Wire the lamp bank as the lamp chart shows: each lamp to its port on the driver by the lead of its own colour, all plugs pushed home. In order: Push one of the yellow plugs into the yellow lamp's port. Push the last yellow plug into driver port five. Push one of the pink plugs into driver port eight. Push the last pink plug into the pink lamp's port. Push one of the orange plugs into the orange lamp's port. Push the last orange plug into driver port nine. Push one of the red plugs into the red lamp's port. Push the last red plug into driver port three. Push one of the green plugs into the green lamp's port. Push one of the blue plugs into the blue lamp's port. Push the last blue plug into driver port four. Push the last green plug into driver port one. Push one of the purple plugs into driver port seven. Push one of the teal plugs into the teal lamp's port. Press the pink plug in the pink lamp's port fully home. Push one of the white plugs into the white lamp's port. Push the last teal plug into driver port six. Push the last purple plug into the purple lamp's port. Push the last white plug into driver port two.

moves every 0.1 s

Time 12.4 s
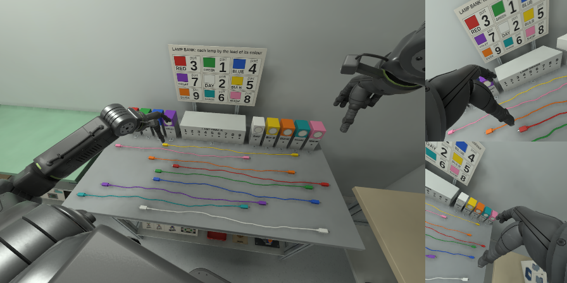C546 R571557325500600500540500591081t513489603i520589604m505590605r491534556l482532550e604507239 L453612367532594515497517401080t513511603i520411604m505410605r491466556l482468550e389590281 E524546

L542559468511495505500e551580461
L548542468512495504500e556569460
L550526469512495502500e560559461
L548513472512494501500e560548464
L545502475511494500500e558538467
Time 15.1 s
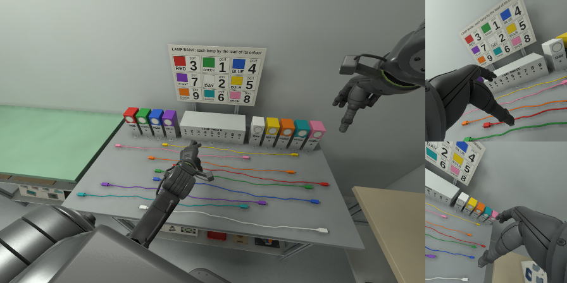C546 R570557325500600500540500592081t513489603i520589604m505590605r491534556l482532550e603507240 L485625348523586546513544411080t513511603i520411604m505410605r491466556l482468550e432628254 E524546

R481512505501494502500e504515514
R474516507502491503500e506521519
R467519508503489505500e507526522
R460521508504487507500e507532525
R455522508505486509500e507539528
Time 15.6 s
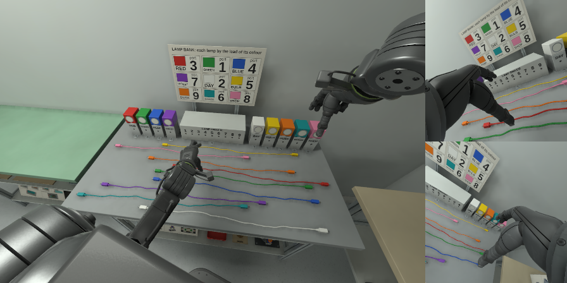C546 R559563328495600502528499596081t513489603i520589604m505590605r491534556l482532550e605515247 L485625348523586546513544411080t513511603i520411604m505410605r491466556l482468550e432628254 E524546

R450521507506486511500e507545528
R447519505508486514500e507553528
R446515503510486517500e506561526
R447510502511487520500e506568522
R452504501513489523500e502572518
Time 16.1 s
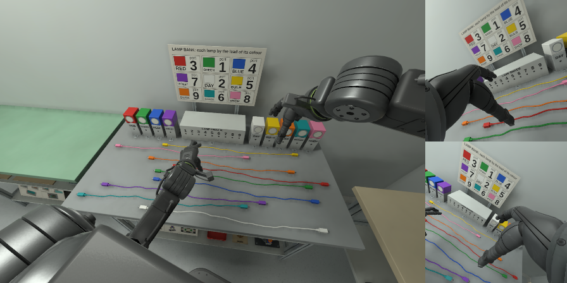C546 R537571331475596510509492599081t513489603i520589604m505590605r491534556l482532550e608536258 L485625348523586546513544411080t513511603i520411604m505410605r491466556l482468550e433628253 E524546

R459499501514492525500e500579512 Le500500502
R469496502515495525500e496585506
R480497504517498523500e492589499
R493501506518502519500e486590492
R505507507518507515500e480591485
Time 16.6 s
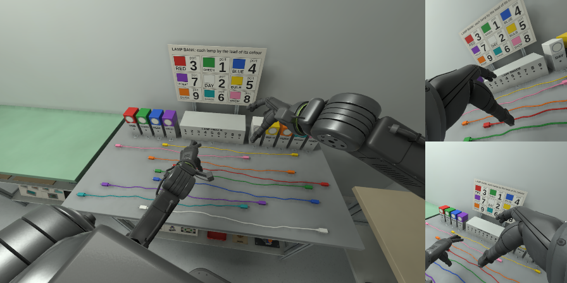C546 R524570333446580526507473596081t513489603i520589604m505590605r491534556l482532550e606569261 L485626348523586546513544411080t513511603i520411604m505410605r491466556l482468550e432628254 E524546

R517514508517511511500e474590477
R529521507516516508500e469588468
R541528506514521505500e465582460
R552536501510525502500e462576452
R561543495506528499500e459567446
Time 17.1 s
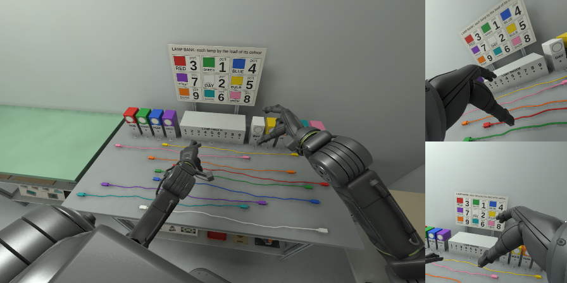C546 R536577337446565554531456584081t513489603i520589604m505590605r491534556l482532550e594604248 L485625348523586546513544411080t513511603i520411604m505410605r491466556l482468550e432628254 E524546

R567550487502530497500e457559442
R570556479498532494500e457549440
R570559470494532492500e457540439
R568560462491531490500e458531440
R564559456489529489500e460523442
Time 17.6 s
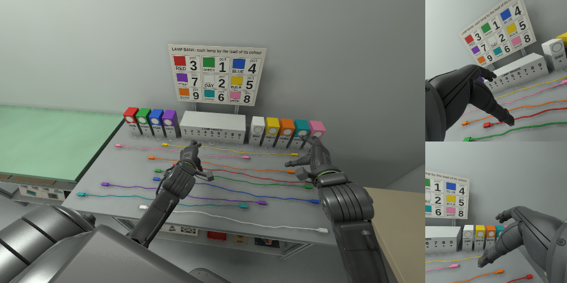C546 R565599330477569568559454566081t513489603i520589604m505590605r491534556l482532550e578623224 L485625348523586546513544411080t513511603i520411604m505410605r491466556l482468550e432628254 E524546

R559555451487526489500e463516446
R552550450486523489500e466510452
R544543450486520489500e470506458
R536536454487517490500e475503465
R528528460489514492500e480501472
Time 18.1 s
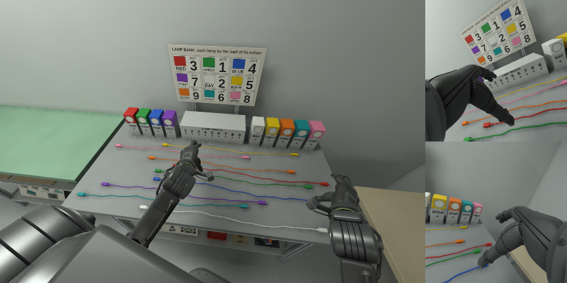C546 R587620310508582557572455553081t513489603i520589604m505590605r491534556l482532550e565628204 L485625348523586546513544411080t513511603i520411604m505410605r491466556l482468550e432628254 E524546

R521520469491510494500e484500480
R513513479493507496500e489499487
R507507488496504497500e494499494
hold
hold
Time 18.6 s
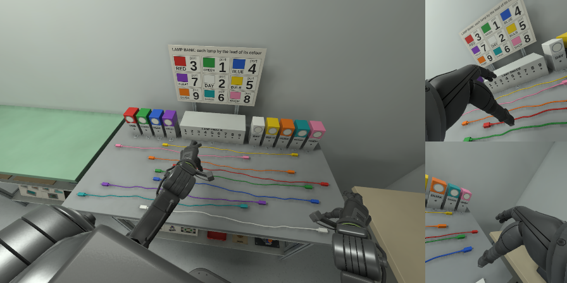C546 R593626301518585549574455550081t513489603i520589604m505590605r491534556l482532550e561628198 L485626348523586546513544411080t513511603i520411604m505410605r491466556l482468550e432628254 E524546

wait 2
R499499499
hold
R499498498
hold
R499499498
hold
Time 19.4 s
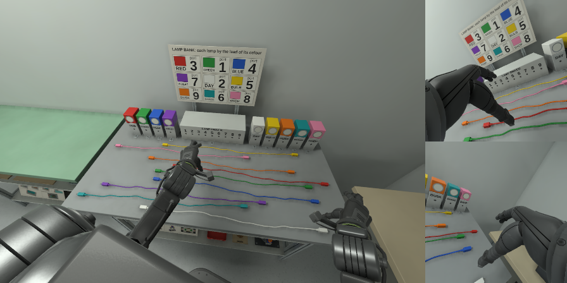C546 R593625301519585548574455550081t513489603i520589604m505590605r491534556l482532550e561628198 L485626348523586546513544411080t513511603i520411604m505410605r491466556l482468550e433628254 E524546

hold
E499500
E486501
E460503
E431505
E415505
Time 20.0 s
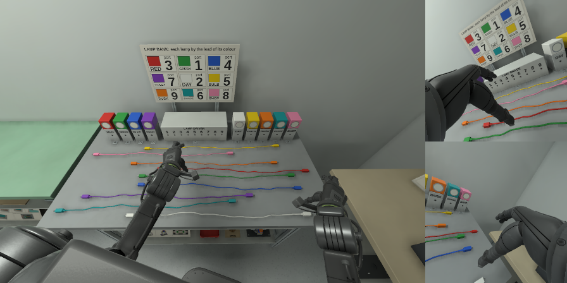C547 R579625317510585551564455562081t513489603i520589604m505590605r491534556l482532550e565627210 L465625344515586550529544415080t513511603i520411604m505410605r491466556l482468550e429628242 E514547

E421505
E447503
hold
hold
hold
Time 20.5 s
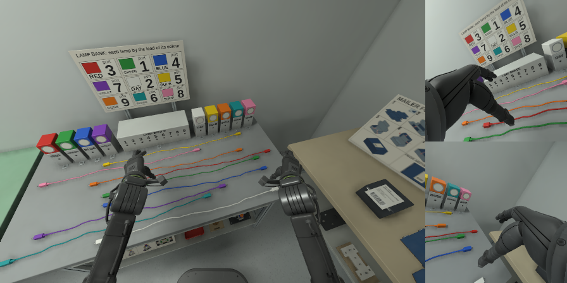C548 R557625333498585552548455576081t513489603i520589604m505590605r491534556l482532550e568627226 L439625334503586552548544424080t513511603i520411604m505410605r491466556l482468550e429627226 E500548

hold
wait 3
B503497494
B507492483
R501500500 B512485471
B517479460
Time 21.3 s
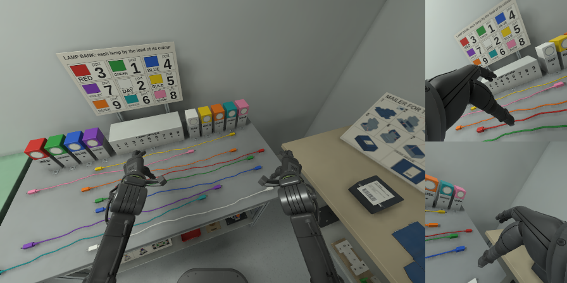C548 R557624334498585552548455575081t513489603i520589604m505590605r491534556l482532550e570627227 L440625334503585552548544424080t513511603i520411604m505410605r491466556l482468550e430627227 E500548

B521473450
B524468441
B527464433
B529462427
B530459423
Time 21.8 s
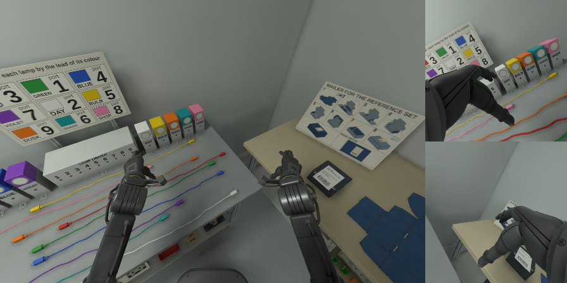C548 R557625333498585552548455576081t513489603i520589604m505590605r491534556l482532550e569627226 L439625334503586552548544424080t513511603i520411604m505410605r491466556l482468550e429627226 E500548

B531458421
B531458421
B530459423
B529461427
B527464433
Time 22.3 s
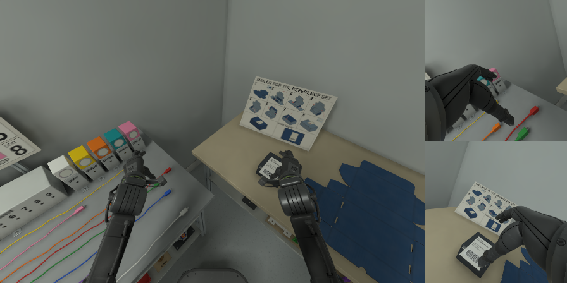C548 R557625333498585552548455576081t513489603i520589604m505590605r491534556l482532550e568627225 L439625333502586552548544424080t513511603i520411604m505410605r491466556l482468550e428627225 E500548

B524468440
B521473449
B517479459
B512485470
B507491482
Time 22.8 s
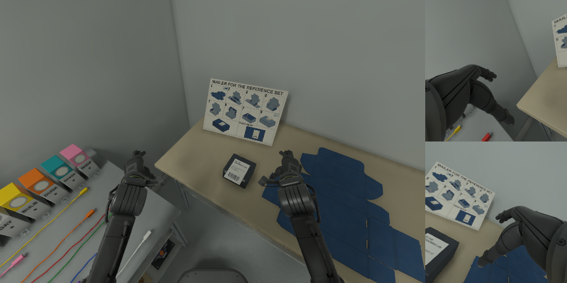C548 R556625333497585552548456576081t513489603i520589604m505590605r491534556l482532550e567627225 L439625333502586552548544424080t513511603i520411604m505410605r492466556l482468550e428627225 E500548

hold
hold
hold
hold
hold
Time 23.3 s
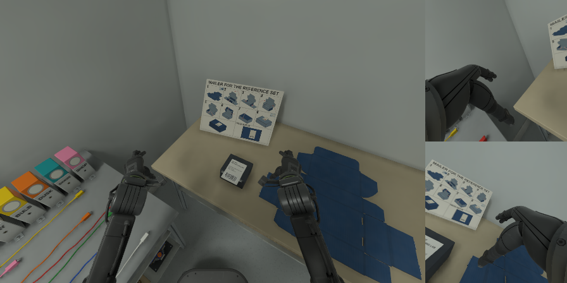C548 R557625334498585552548455576081t513489603i520589604m505590605r491534556l482532550e569627227 L439625334503586552548544424080t513511603i520411604m505410605r491466556l482468550e429627227 E500548

hold
hold
hold
Rt500501500i500497501m500499500 L487502495499497498500t500499500i500503501m500501500
Rt500506501i500491501m500493500 L474505492497493497500t500494501i500509501m500507500
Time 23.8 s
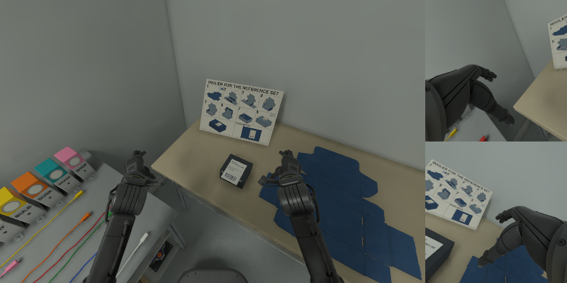C548 R557625334498585552548455576081t513490603i520588604m505589605r491534556l482532550e568627226 L438625334503586552548544424080t513510603i520411604m505411605r491466556l482468550e428627226 E500548

Rt500511501i500486501m500488500 L458509487495489495500t500489501i500514501m500512500
Rt500515501i500488500m500488500 L447512484494485493500t500485501i500512500m500512500
Rt500513500i500489500m500488500 L439514481493483492500t500487500i500511500m500512500e487494487
Rt500512500i500489500m500488500 L436514481493482492500t500488500i500511500m500512500e486494489
Rt500513500i500489500m500488500 L435514480493482492500t500487500i500511500m500512500e485494492
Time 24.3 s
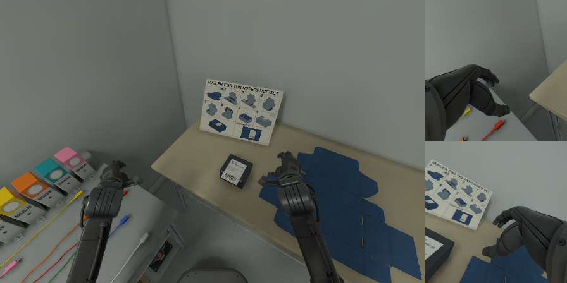C548 R557625334498585552548455576051t513507604i520569606m505572605r491534556l482532550e568627226 L417630328502589545566532432050t513493604i520431606m505428605r491466556l482468550e424625221 E500548

Rt500513500i500489500m500488500 L435514481492482492500t500487500i500511500m500512500e486495495
Rt500511500i500495500m500488500 L435515480492482492500t500489500i500505500m500512500e486495498
Rt500503500i500494500m500495500 L435515481492482492500t500497500i500506500m500505500e486495501
Rt500503500i500496500m500495500 L435515481492482492500t500497500i500504500m500505500e485495503
Rt500503499i500497499m500498499 L435514481492482492500t500497499i500503499m500502499e484495506
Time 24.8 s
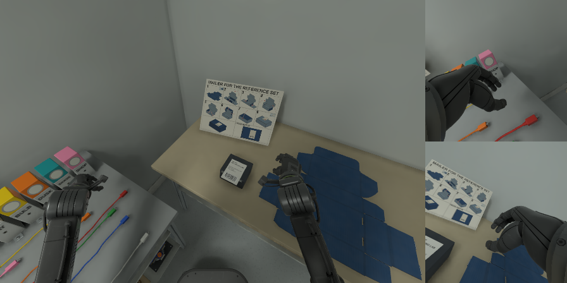C548 R557625334498585552548455576026t513520605i520558606m505558605r491534556l482532550e569627226 L391637320503594535584516448025t513480605i520442606m505442605r491466556l482468550e418623220 E500548

Rt501516496i499492498m500491497r500500498l500501498 L435514480493482493500t501484496i499508498m500508497r500500498l501499498e483494508
Rt500501500i500498500m500499500r500500499l500501500 L436515480493482493500t500499500i500502500m500501500r500500499l500499500e483494510
Rt501509498i500495499m500496499r500500498l500500499 L441519482493483493500t501491498i500505499m500505499r500500499l500500499e484495511
Rt499494502i501503501m500504502r500500501l501500501 L450522485494485494500t499506502i501497501m500497502r500500501l500500501
L465524489496490496500
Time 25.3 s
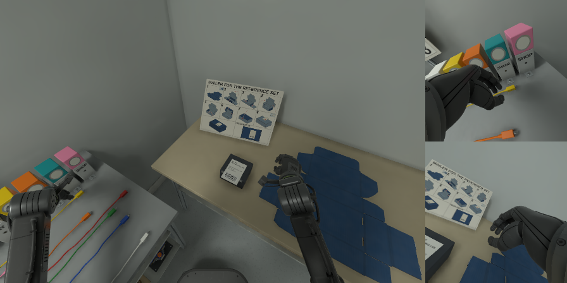C548 R557625334498585552548455576011t513529603i520552604m505553604r491534554l482533549e569627226 L366644312506596527595502469011t513471603i520448604m505447604r492466555l482467549e411621224 E500548

Ri500504501m500503501 L481522494497494498500
L492517497
L498511498
Rt500499500 Lt500501500
L501502499
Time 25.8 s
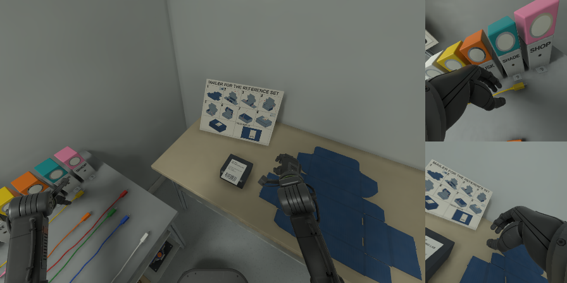C548 R557625333498585552548455576020t512523605i520556605m505556605r492534556l482533550e569627226 L360651311507597525597500474020t512477605i520444605m505444606r492466556l482467550e411621225 E500548

hold
L501500499
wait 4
R502500499 L501499499
hold
hold
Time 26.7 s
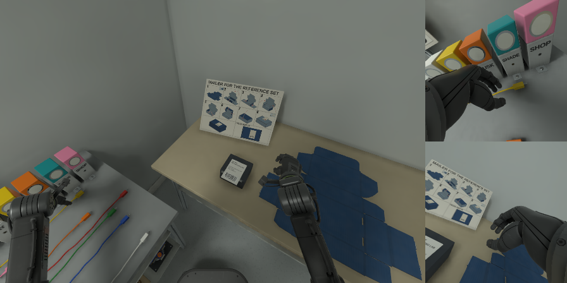C548 R557625334498585552548455576021t512523605i520556605m505556605r492534556l482533550e569627226 L361651311507597525597500474020t512477605i520444605m505444606r492466556l482467550e411621225 E500548

hold
L500504509t500502500i500498500m500498500
L499511520
L497519530
L497524534
L497524526
